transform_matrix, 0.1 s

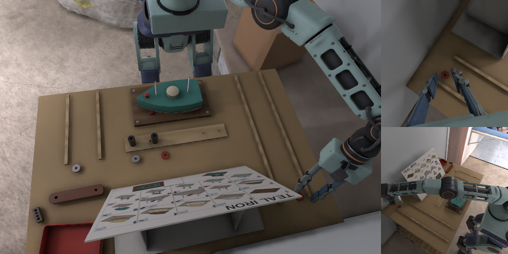R 721 260 63, 24 -23 -94, -68 -74 0, 39. Base. Camera 795 -154 747, -43 16 -89, 20 98 7
matrix: 0.696 -0.676 0.241 0.721 -0.637 -0.737 -0.227 0.260 0.331 0.005 -0.944 0.063; gripper: 0.039
base: 0.000 0.000 0.000

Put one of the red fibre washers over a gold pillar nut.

matrix: 0.697 -0.671 0.253 0.725 -0.633 -0.741 -0.222 0.261 0.337 -0.006 -0.942 0.058
